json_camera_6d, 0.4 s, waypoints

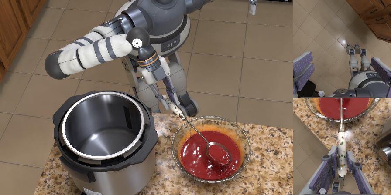R 71 12 1417, 42 80 44, -82 54 -20, 21. L 402 -306 1496, 8 64 77, -84 46 -30, 120. Camera 1200, -8 -64 -77
{"right": {"position": [0.071, 0.012, 1.417], "rotation": [0.392, 0.278, -0.877, -0.820, 0.537, -0.196], "gripper": 0.021}, "left": {"position": [0.402, -0.306, 1.496], "rotation": [0.543, 0.619, -0.568, -0.836, 0.460, -0.298], "gripper": 0.120}}

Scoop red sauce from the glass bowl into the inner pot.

{"right": {"position": [0.068, -0.012, 1.388], "rotation": [0.390, 0.275, -0.879, -0.820, 0.537, -0.197], "gripper": 0.000}, "left": {"position": [0.402, -0.306, 1.496], "rotation": [0.543, 0.618, -0.568, -0.836, 0.461, -0.298], "gripper": 0.120}}
